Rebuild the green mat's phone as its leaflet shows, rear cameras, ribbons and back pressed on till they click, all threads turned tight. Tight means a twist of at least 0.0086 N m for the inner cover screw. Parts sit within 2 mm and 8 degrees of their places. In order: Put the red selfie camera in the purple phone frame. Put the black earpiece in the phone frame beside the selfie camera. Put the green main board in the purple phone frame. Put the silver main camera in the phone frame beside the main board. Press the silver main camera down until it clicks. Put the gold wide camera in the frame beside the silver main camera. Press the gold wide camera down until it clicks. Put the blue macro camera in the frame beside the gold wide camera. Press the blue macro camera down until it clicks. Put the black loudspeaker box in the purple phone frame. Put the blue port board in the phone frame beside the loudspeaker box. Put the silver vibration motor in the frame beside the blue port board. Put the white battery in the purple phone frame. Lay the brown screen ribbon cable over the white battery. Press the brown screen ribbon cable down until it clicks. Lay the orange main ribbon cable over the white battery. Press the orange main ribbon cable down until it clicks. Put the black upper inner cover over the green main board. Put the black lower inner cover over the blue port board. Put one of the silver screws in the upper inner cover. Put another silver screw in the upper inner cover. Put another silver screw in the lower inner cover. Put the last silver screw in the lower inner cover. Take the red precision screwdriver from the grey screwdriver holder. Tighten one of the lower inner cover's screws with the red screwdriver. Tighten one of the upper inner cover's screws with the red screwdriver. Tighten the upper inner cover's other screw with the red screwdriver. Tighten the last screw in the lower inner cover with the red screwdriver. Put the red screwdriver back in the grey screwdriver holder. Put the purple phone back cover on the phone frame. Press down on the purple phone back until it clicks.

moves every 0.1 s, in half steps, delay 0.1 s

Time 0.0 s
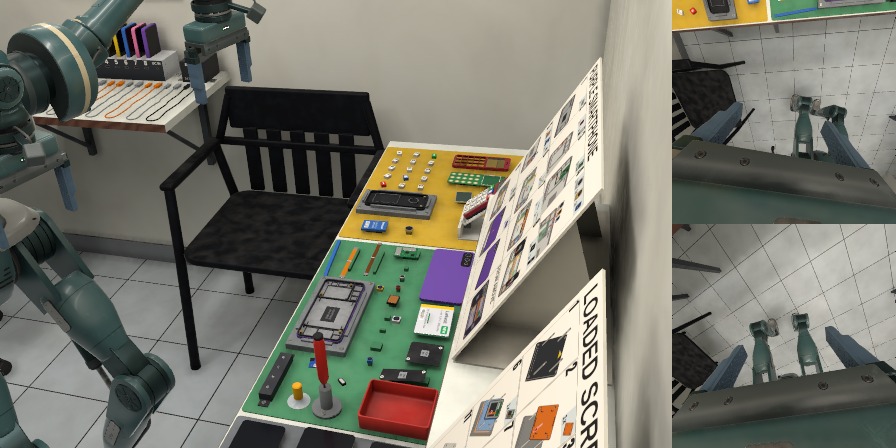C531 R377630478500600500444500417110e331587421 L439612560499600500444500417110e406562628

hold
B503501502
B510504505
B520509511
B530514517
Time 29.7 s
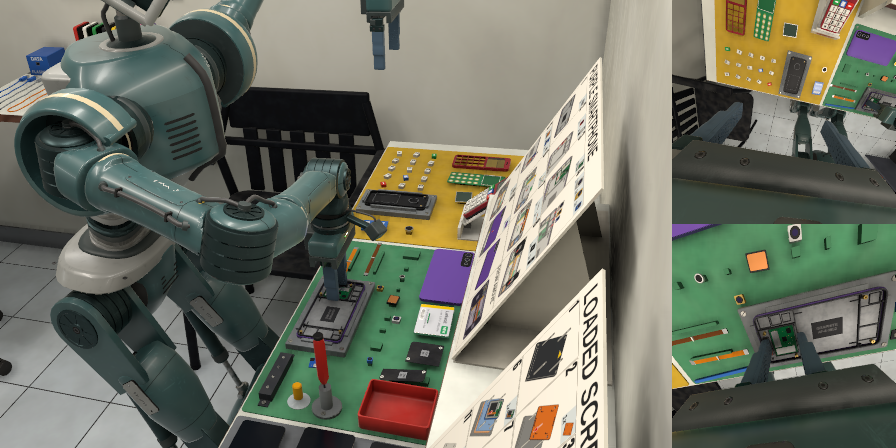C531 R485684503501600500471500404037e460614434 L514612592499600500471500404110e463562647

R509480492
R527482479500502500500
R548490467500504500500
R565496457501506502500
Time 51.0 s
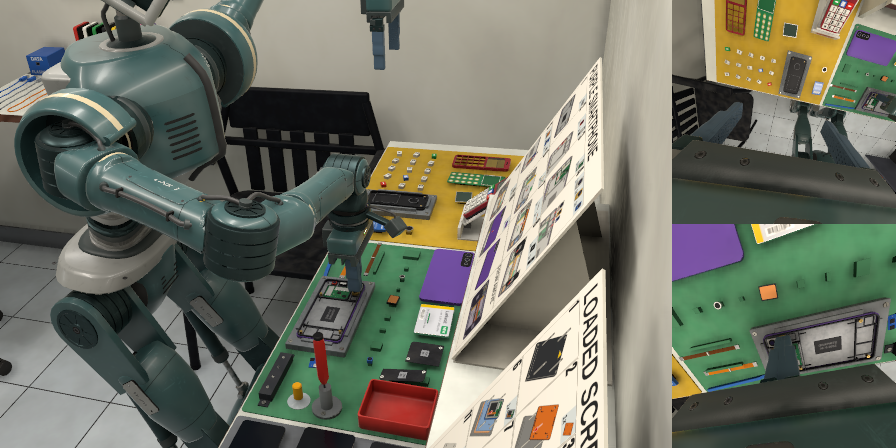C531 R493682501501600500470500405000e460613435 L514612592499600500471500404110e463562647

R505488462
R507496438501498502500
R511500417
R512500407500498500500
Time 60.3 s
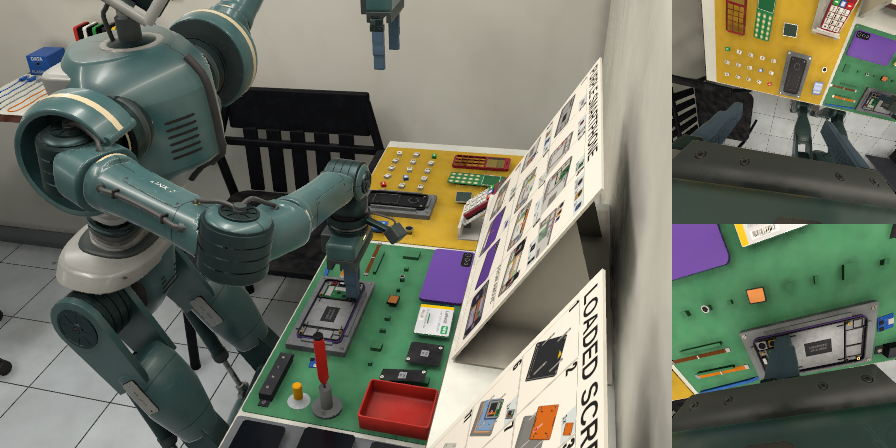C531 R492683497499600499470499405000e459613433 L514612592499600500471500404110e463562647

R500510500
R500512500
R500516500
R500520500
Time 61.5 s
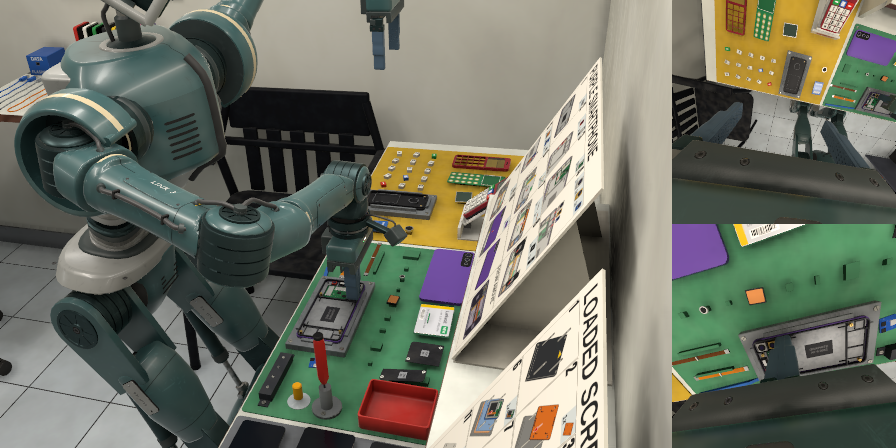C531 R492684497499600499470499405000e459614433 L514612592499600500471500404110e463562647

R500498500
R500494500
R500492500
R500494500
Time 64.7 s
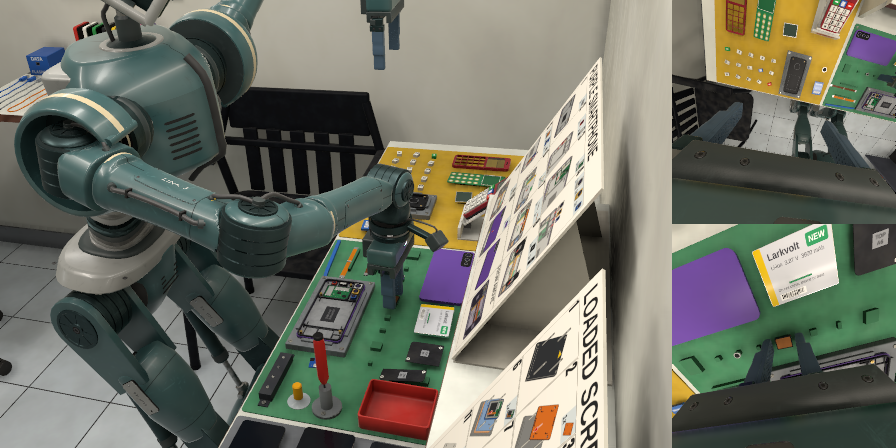C531 R509686497500600499464499407031e463616440 L514612592499600500471500404110e463562647

R500500500500500500497
hold
R500500500500500500497
hold
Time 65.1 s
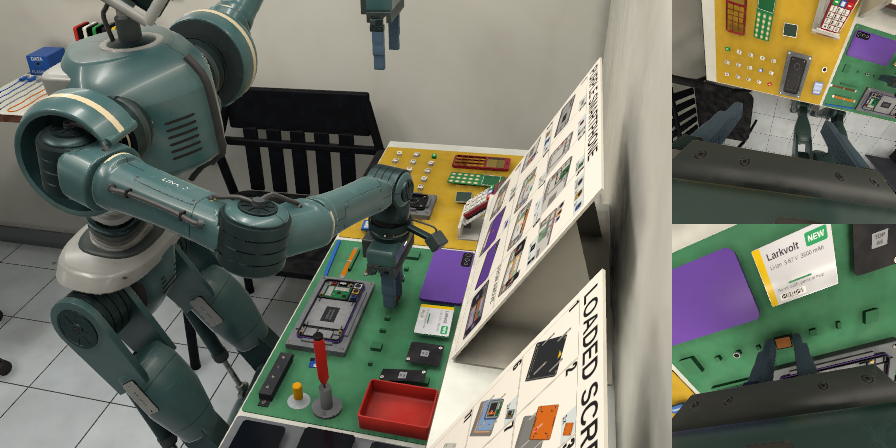C531 R509686497500600499464499407025e463616440 L514612592499600500471500404110e463562647

R500500500500500500497
hold
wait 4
R500488500
R496476498
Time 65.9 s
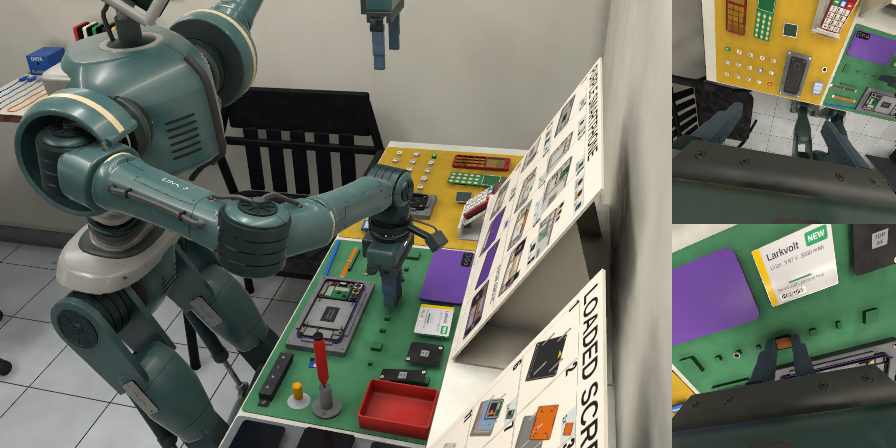C531 R508686497500600499464499407021e463616440 L514612592499600500471500404110e463562647

R483468487
R462466476500498500500
R438478463500496500500
R422492451498494501500
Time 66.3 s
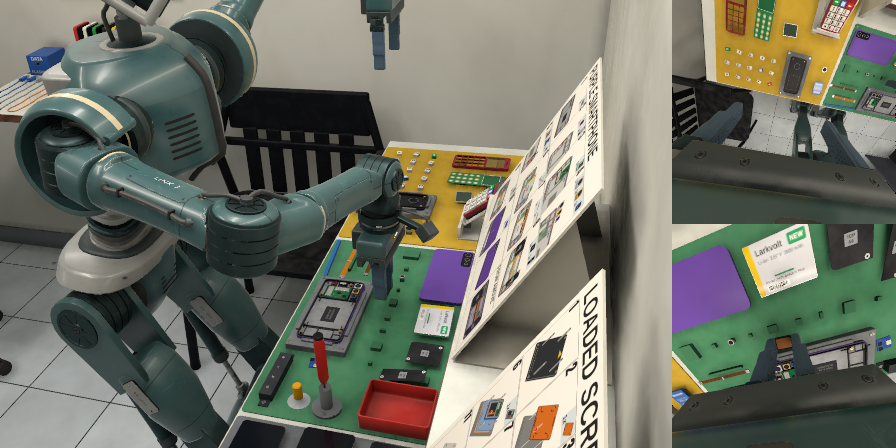C531 R503680494501600499465500406021e461613436 L514612592499600500471500404110e463562647

R415500448
R416500450500496500500
R424500455501494502500
R436502459
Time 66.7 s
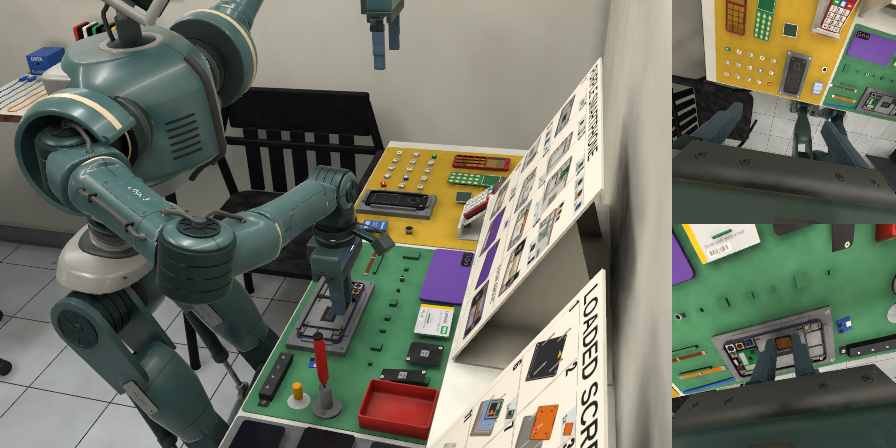C531 R485679483501600499468500405021e449611422 L514612592499600500471500404110e463562647

R448504468499498503500
R461506477498498501500
R475510485
R489512493
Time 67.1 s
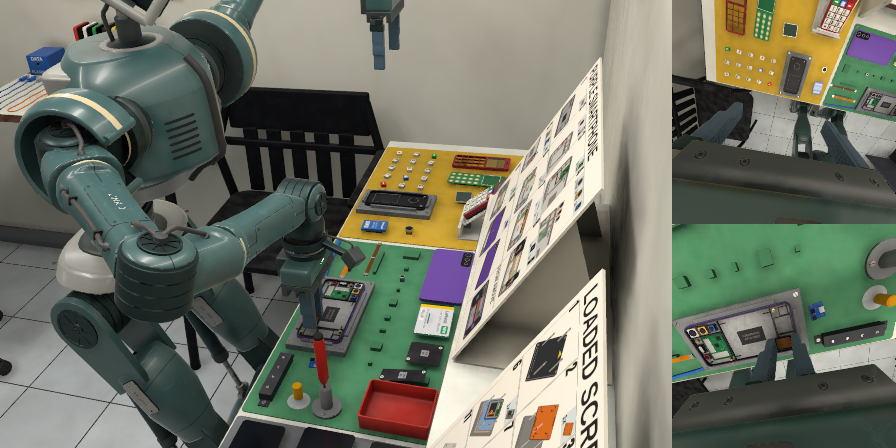C531 R475680477500600499470499405021e439611415 L514612592499600500471500404110e463562647

R496508498
hold
hold
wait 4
R500506500
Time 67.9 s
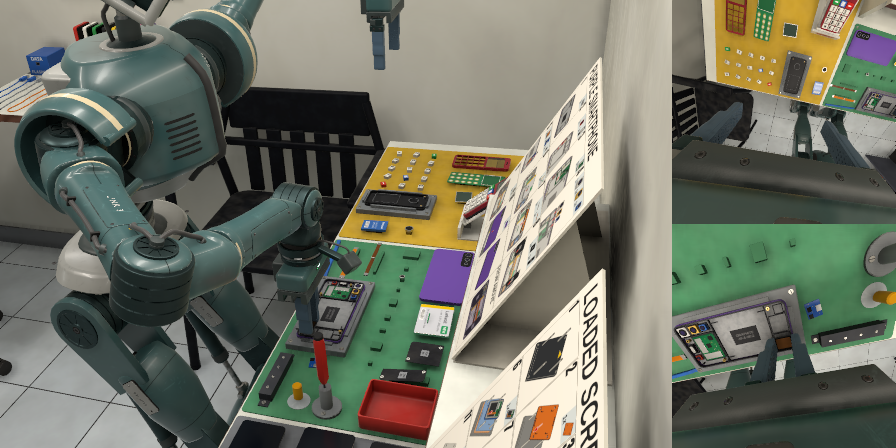C531 R474681477500600499470499405021e438611414 L514612592499600500471500404110e463562647

R499510503
R498510504501500502500
R498508501
hold
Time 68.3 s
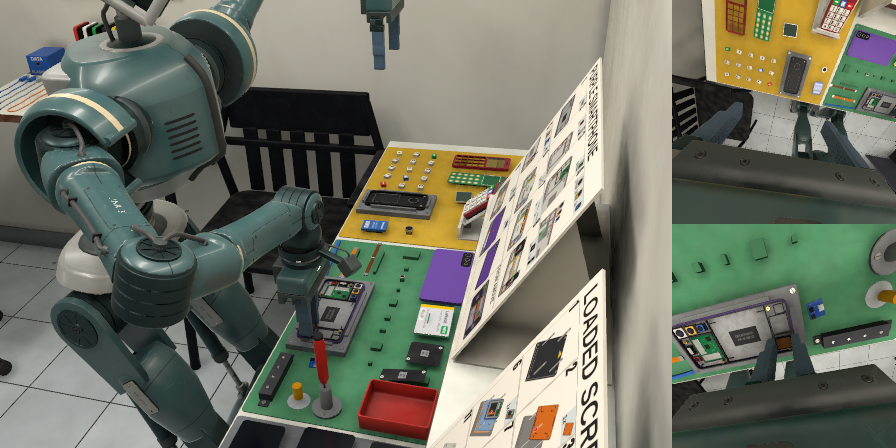C531 R473683477499600499470499405021e439612414 L514612592499600500471500404110e463562647

hold
R500500500
hold
R500500500500500500505
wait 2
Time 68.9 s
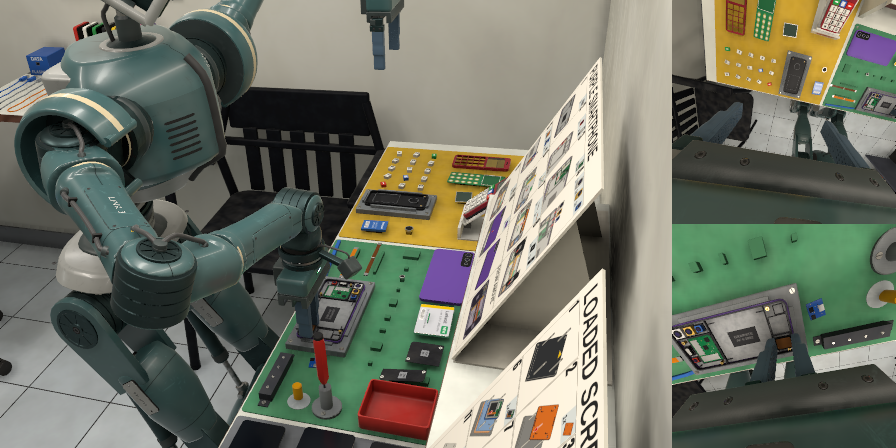C531 R473684477499600499470499405022e438613414 L514612592499600500471500404110e463562647

hold
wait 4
R500494496500504500507
R502490492500512500500
R503490486500526500500
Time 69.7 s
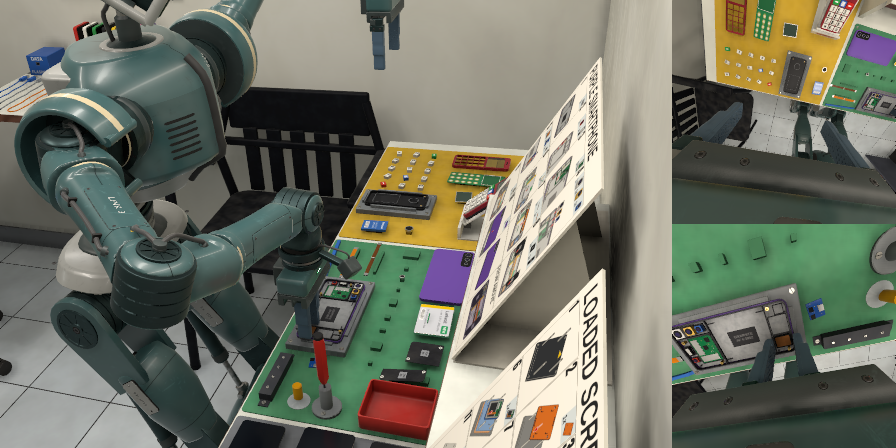C531 R473683477499600499469499405027e438612414 L514612592499600500471500404110e463562647

R503496486500540500500
R504500484500552500500e490498494
R505500481500560500500e490494494
R504500479500564500500e486498492
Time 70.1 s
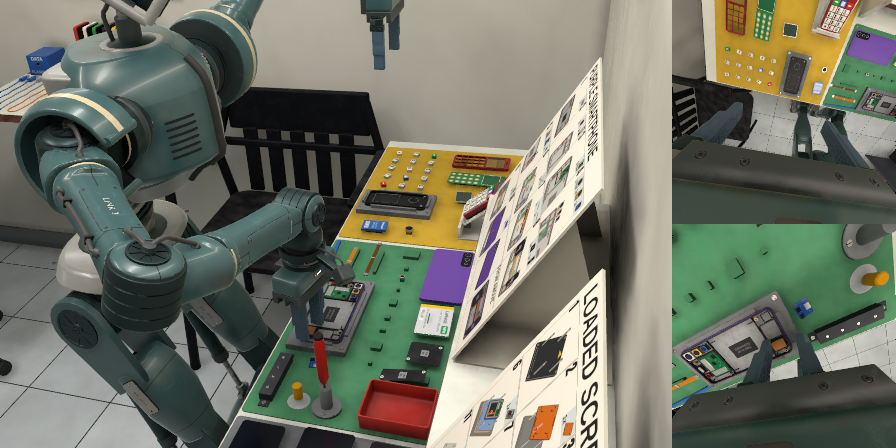C531 R474682474499600499444499417033e436612413 L514612592499600500471500404110e463562647

R502500480500564500500
R504500479500564500500
R505500481499564498500
R505500481499562498500
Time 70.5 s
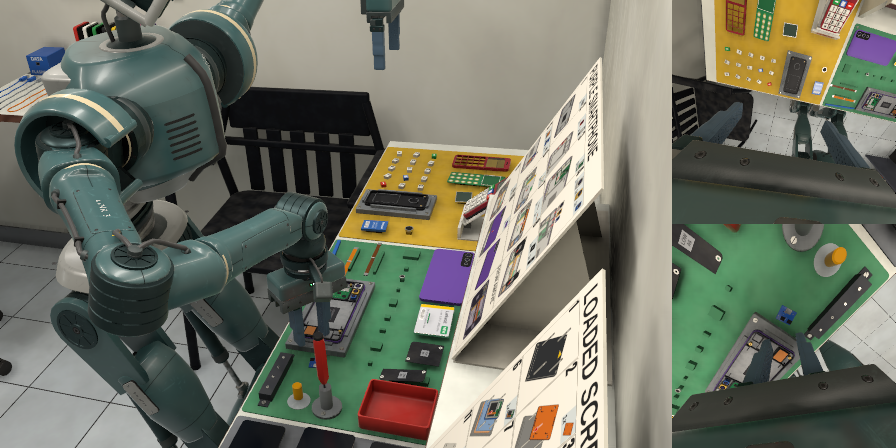C531 R475682470499600500413499451033e432612411 L514612592499600500471500404110e463562647

R503500482500558500500
R504502484500554500500
R504504484500548500500
R503506486500538500500
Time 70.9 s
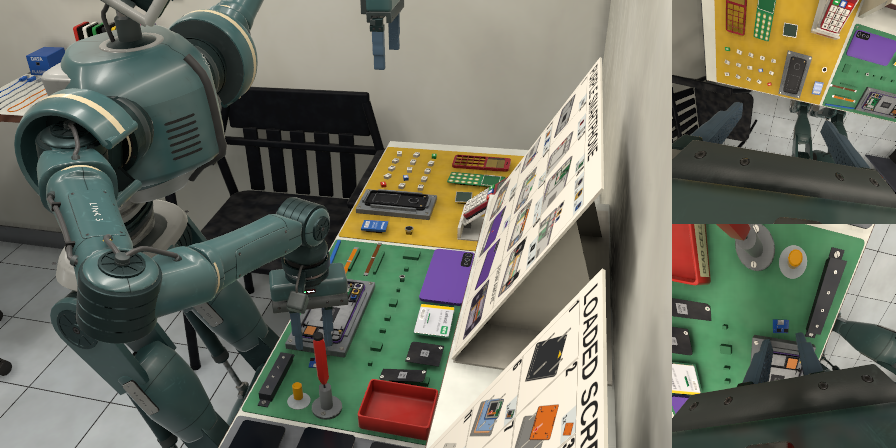C531 R476682466499600500400499493033e430613409 L514612592499600500471500404110e463562647

R503510489500528500500
R502514492499516498500
R500516493
hold
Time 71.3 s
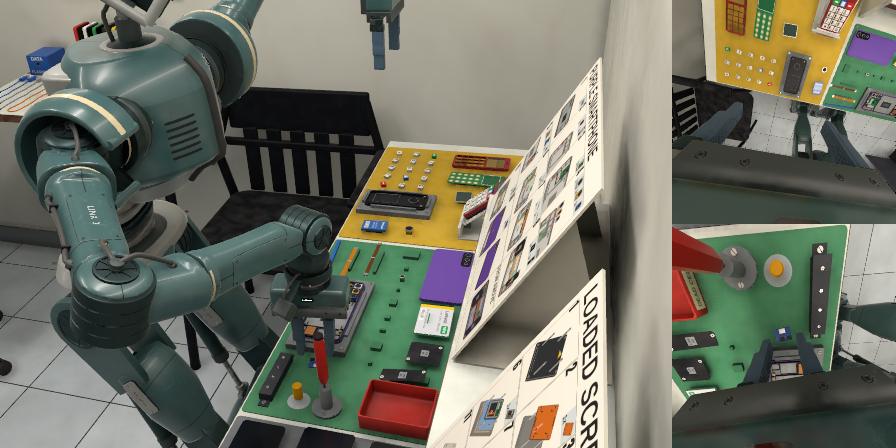C531 R476684463500600500401500515033e428614409 L514612592499600500471500404110e463562647

hold
hold
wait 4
R500506500
R500512500
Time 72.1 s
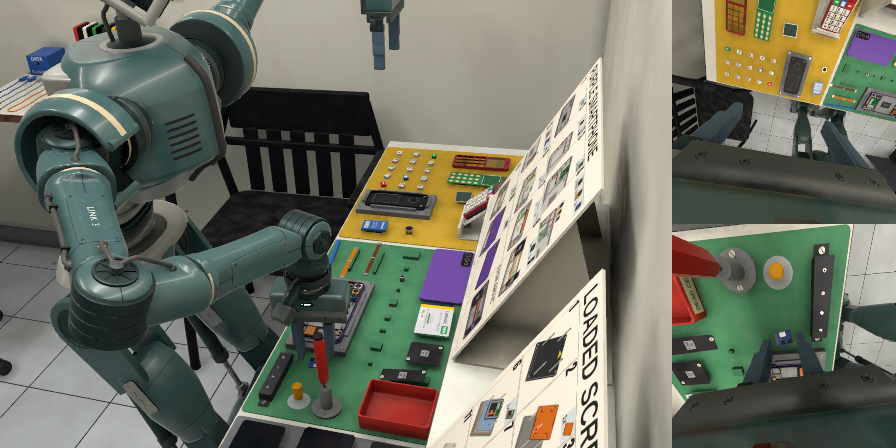C531 R476685463500600500401500515033e428615409 L514612592499600500471500404110e463562647

R500516500501498502500
R500516500
R501512502
R501508502
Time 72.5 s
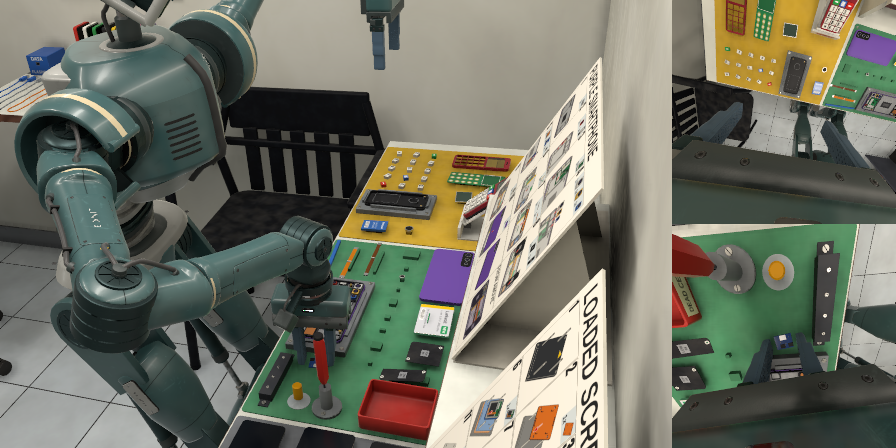C531 R476688463499600500401499514033e428616409 L514612592499600500471500404110e463562647

hold
hold
R501504502500500500497
hold
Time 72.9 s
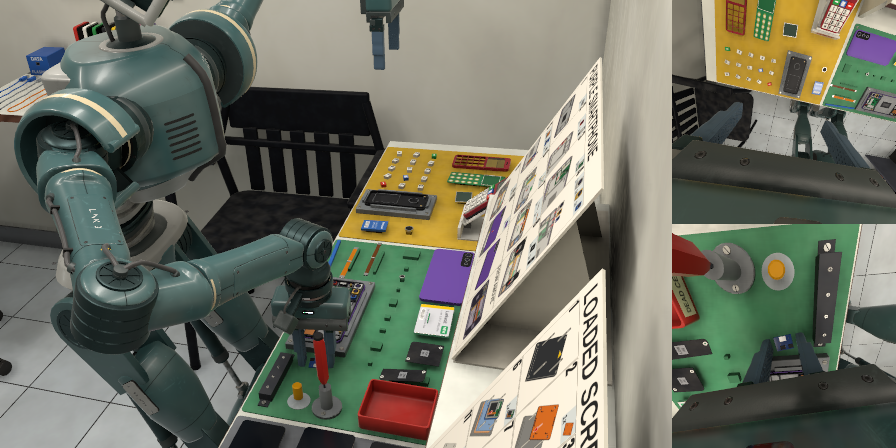C531 R476689463499600500401499514033e428616409 L514612592499600500471500404110e463562647

R498504501501500502497
hold
R498504501500498500497
hold
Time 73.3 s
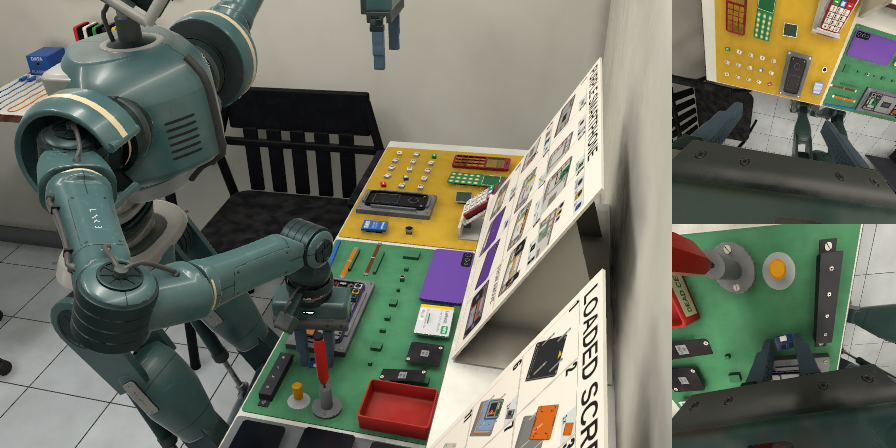C531 R476689463500600500401500515028e428616409 L514612592499600500471500404110e463562647

R498504501501500502497
hold
hold
hold
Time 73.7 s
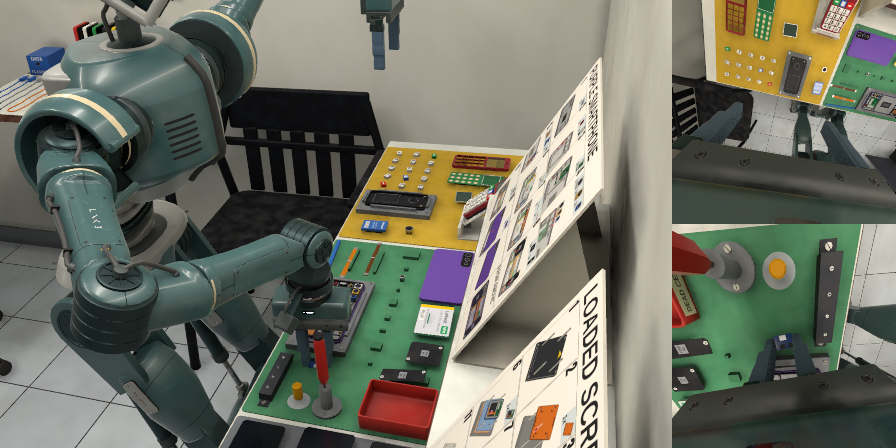C531 R476689463500600500401500514024e428616409 L514612592499600500471500404110e463562647

R500494500
R498484501
R502466508500504500500e507480500
R505456520500508500500
R508466537500514500500
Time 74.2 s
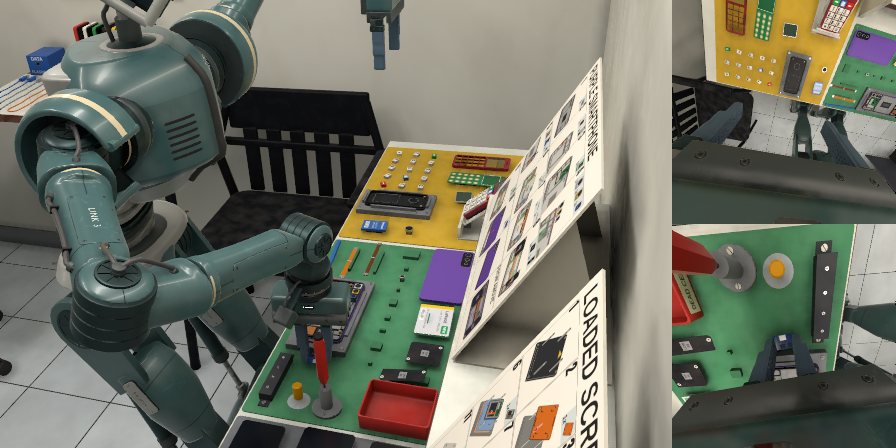C531 R476685463500600500401500515024e428615409 L514612592499600500471500404110e463562647

R511486549500518500500
R510498548498518501500
R506502538500514500500
R504506523
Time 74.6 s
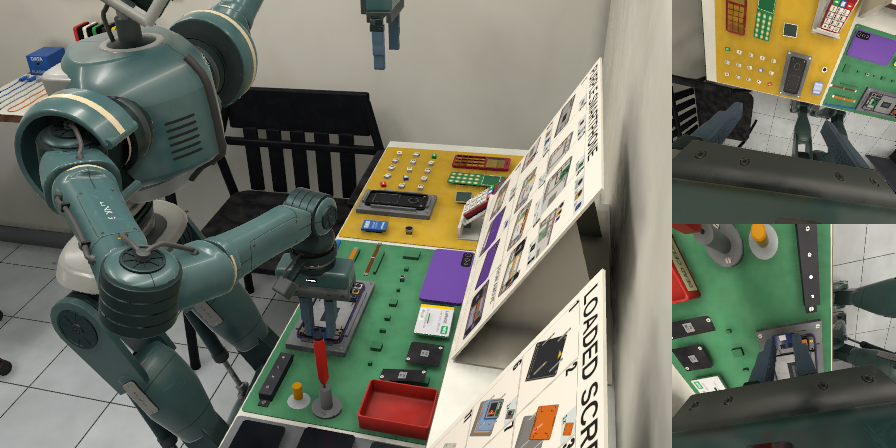C531 R479681472499600500404499527024e436614413 L514612592499600500471500404110e463562647

R503510512
hold
R500502500500502500500
R500500500
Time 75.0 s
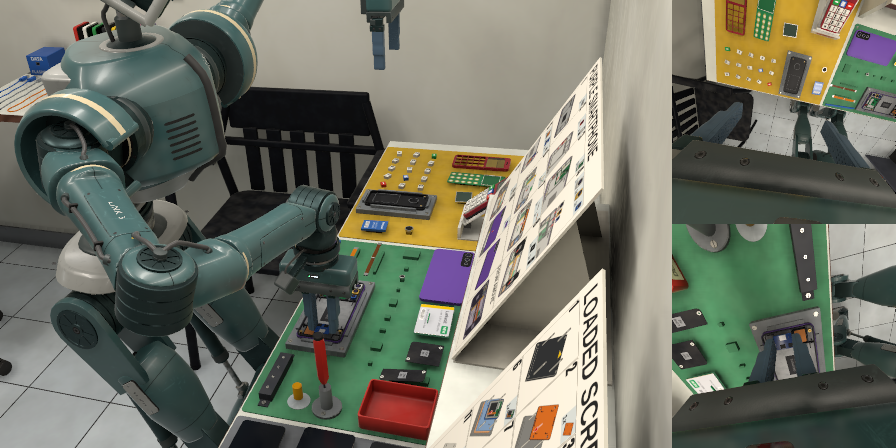C531 R479682476499600500404499529024e439615415 L514612592499600500471500404110e463562646

R500500500500500500500
hold
hold
hold
R500504500
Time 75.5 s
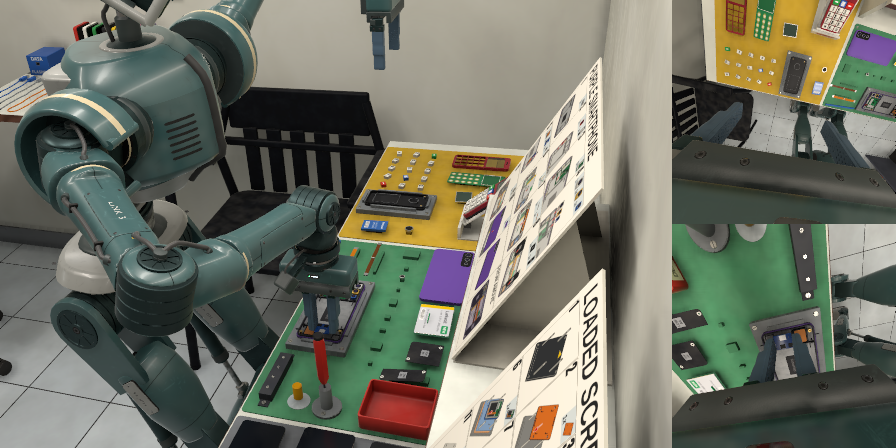C531 R479682476499600500405499530024e439615415 L514612592499600500471500404110e463562647

R500510500
R501510502
R501506502
hold
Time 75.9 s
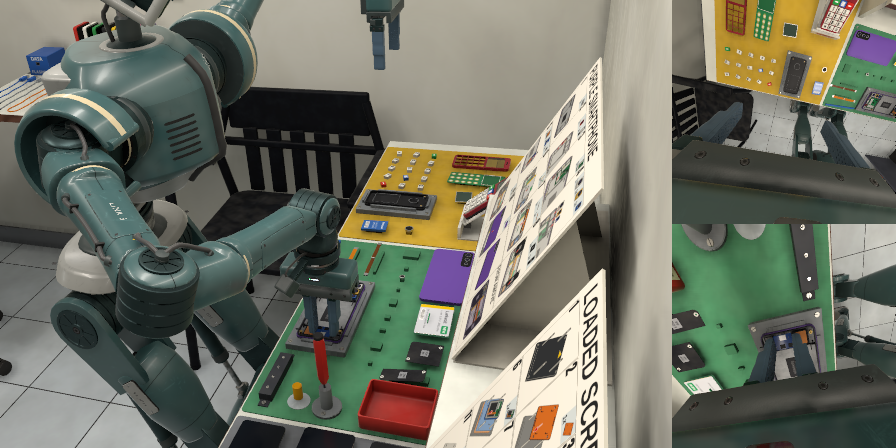C531 R479684476499600500405499530024e439616415 L514612592499600500471500404110e463562647

hold
hold
R500500500500500500505
hold
hold
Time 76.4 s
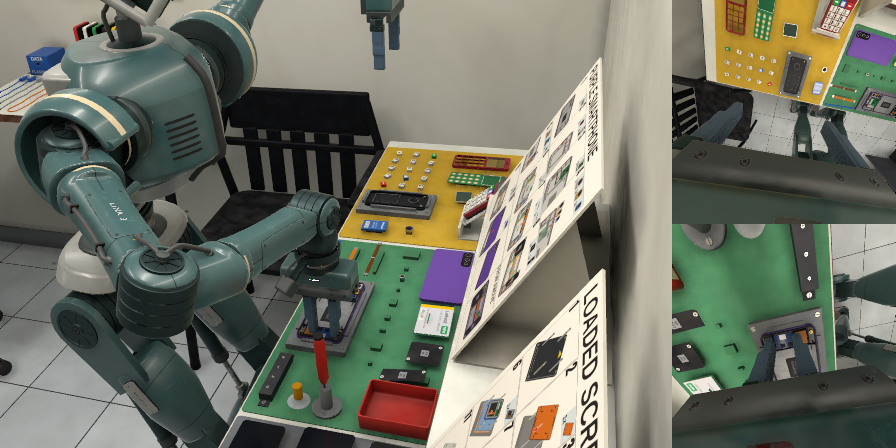C531 R479684476499600500405499530029e439616415 L514612592499600500471500404110e463562647

hold
hold
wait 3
R501490502500498500490
R506480506500496500500
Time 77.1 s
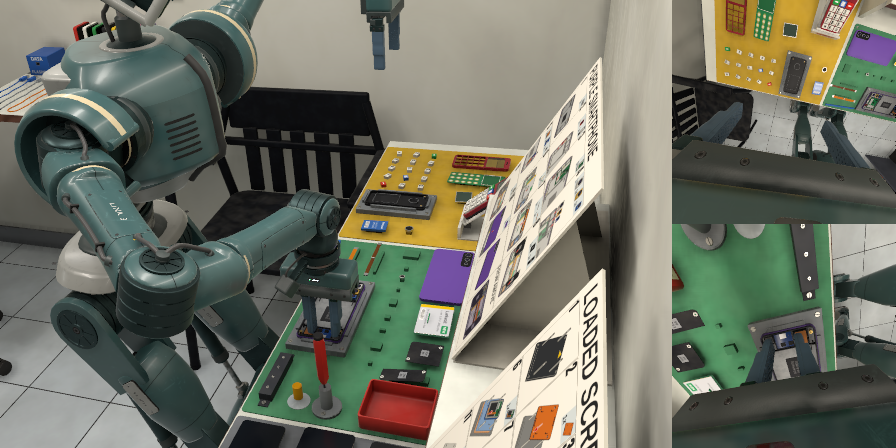C531 R479684476499600500405499530029e439616415 L514612592499600500471500404110e463562647

R517478520500482500500
R529484534500464500500
R538492545500450500500
R542498552500440500500
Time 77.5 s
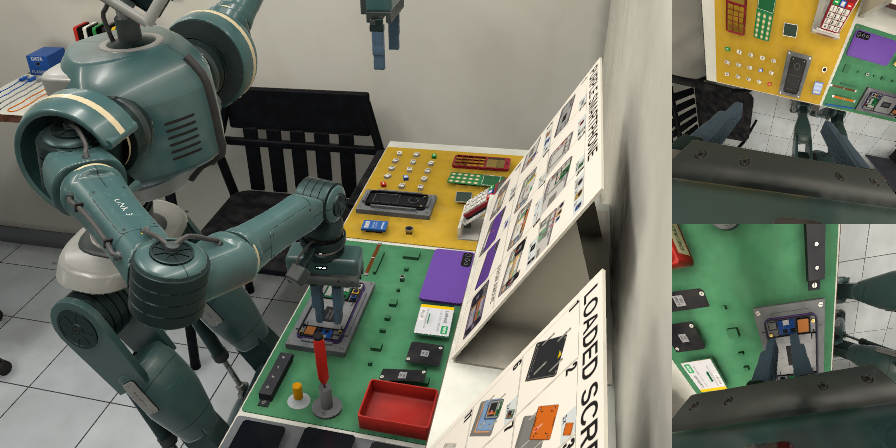C531 R483680480499600500401499517019e443615418 L514612592499600500471500404110e463562647

R543500553500436500500
R545500552500436500500
R545500552500438500500
R545502552500438500500
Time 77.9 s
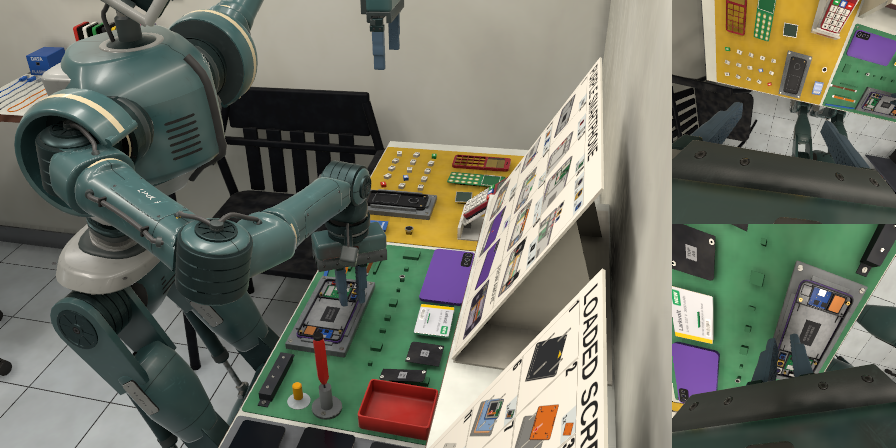C531 R492680490499600499404499471019e454615428 L514612592499600500471500404110e463562646

R543500553502436499500
R543500553502436499500
R545500552502438499500
R543500549500442500500
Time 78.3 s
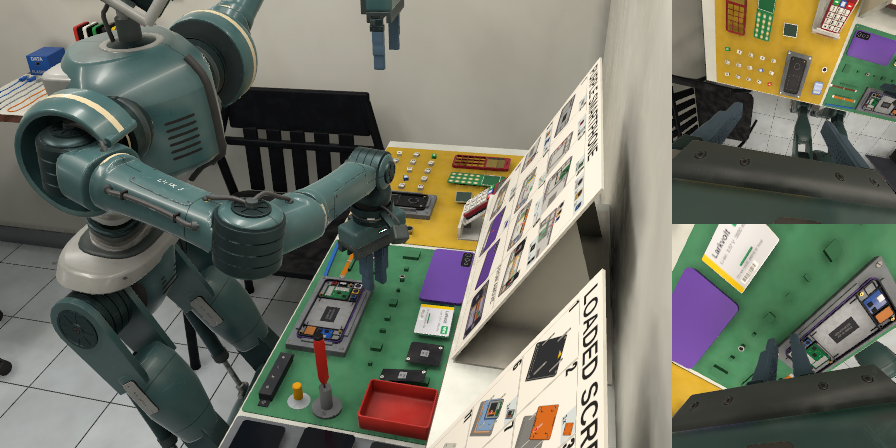C531 R502680502499600500428499431019e463615440 L514612592499600500471500404110e463562646

R537500543500446500500
R531502537502454499500
R525508530501466497500
R519514524501476497500
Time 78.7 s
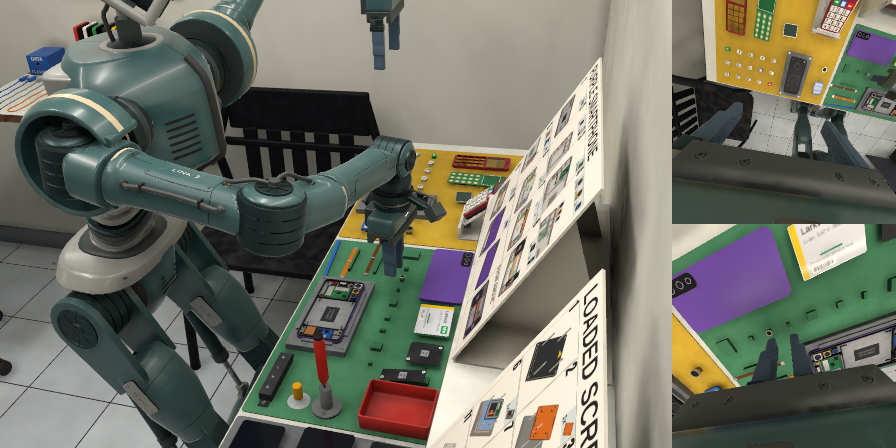C531 R511680511499600500460499409019e469614451 L514612592499600500471500404110e463562647

R513516513500486500500
R507514508
R502510503
hold
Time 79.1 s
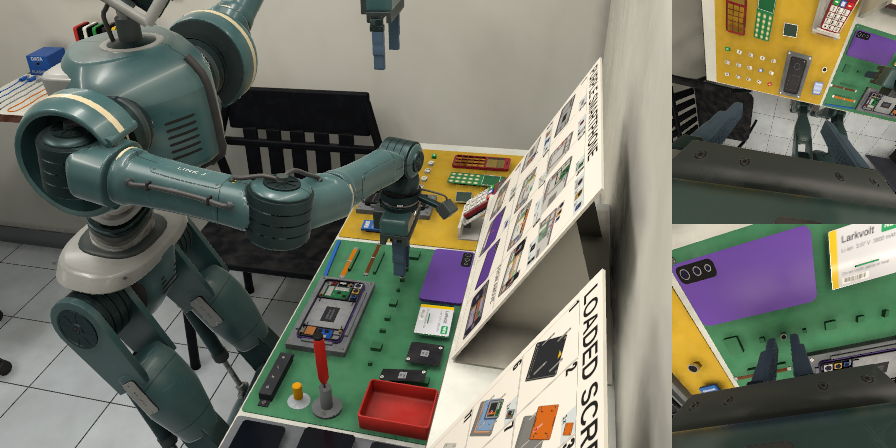C531 R514683514499600499471499404019e470616456 L514612592499600500471500404110e463562647

hold
hold
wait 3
R501508497
R501516497
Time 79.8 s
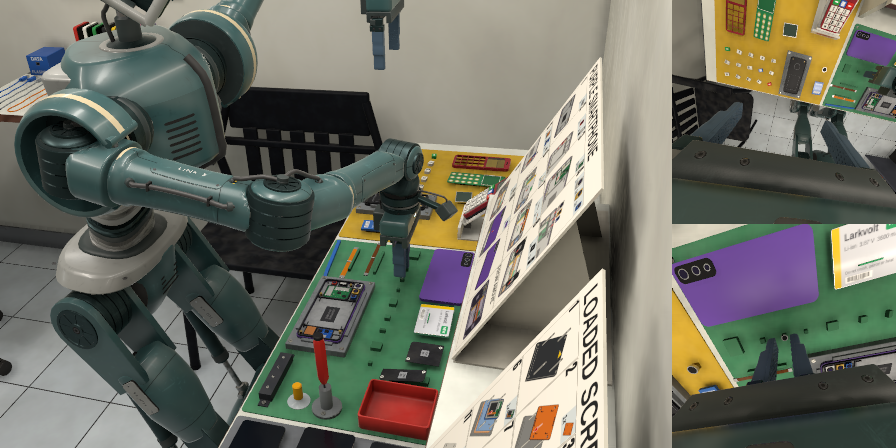C531 R514684514500600500471499404019e470616456 L514612592499600500471500404110e463562647

R501518497
R502512499499500498500
R502506499
R500502500
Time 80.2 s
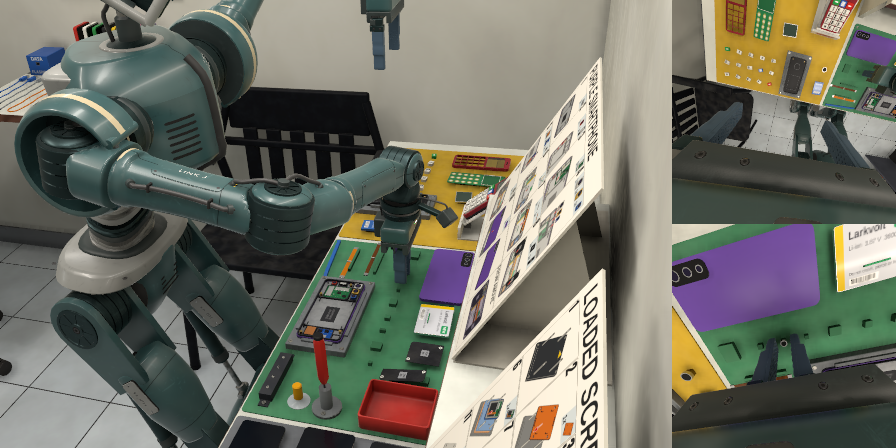C531 R514687514500600499470499404019e470618456 L514612592499600500471500404110e463562647

hold
hold
R500500500500500500497
R500500500500500500496
R500500500500500500497
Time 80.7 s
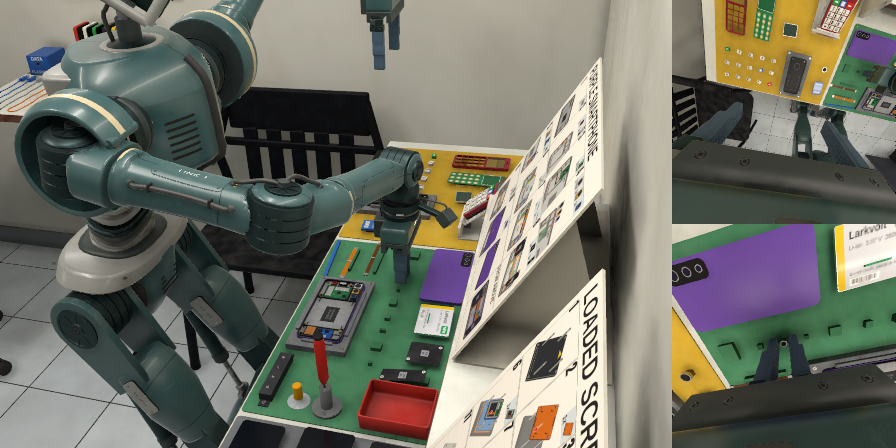C531 R514687514500600499470499404015e470618456 L514612592499600500471500404110e463562647

hold
R500500500500500500497
hold
R500500500500500500497
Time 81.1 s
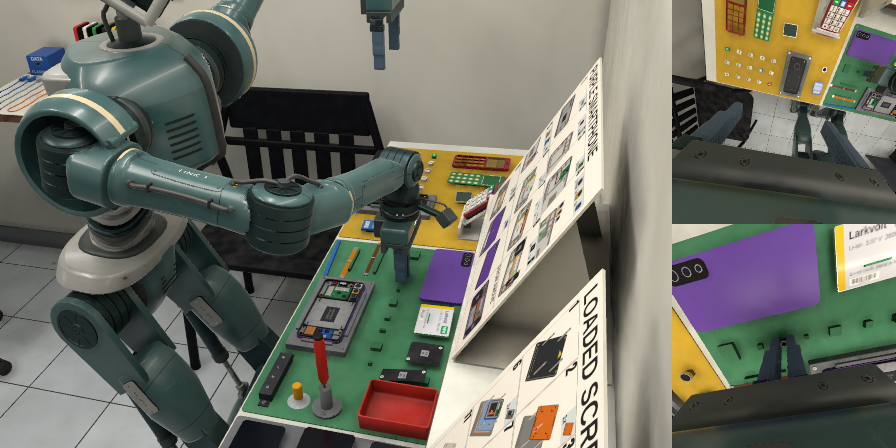C531 R514687514500600499470499404009e470618456 L514612592499600500471500404110e463562647

hold
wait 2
R500488500
R498476497
R489466481
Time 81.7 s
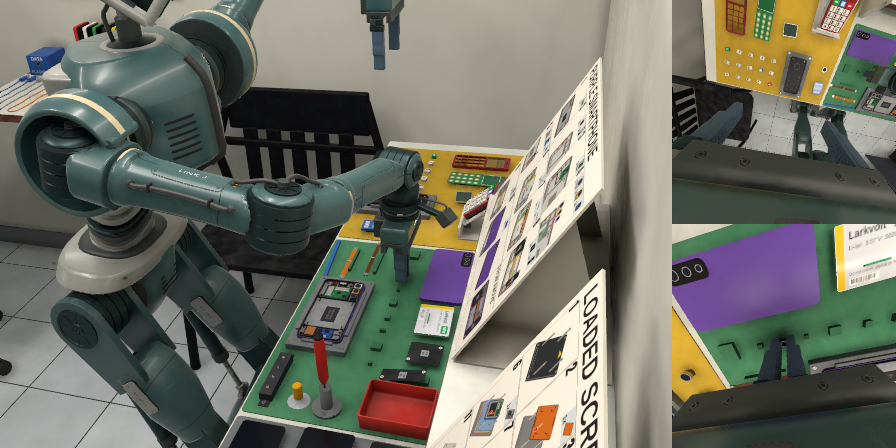C531 R514686514500600499470499404009e470617456 L514612592499600500471500404110e463562647

R476466463
R460478440
R448492424
R441500417
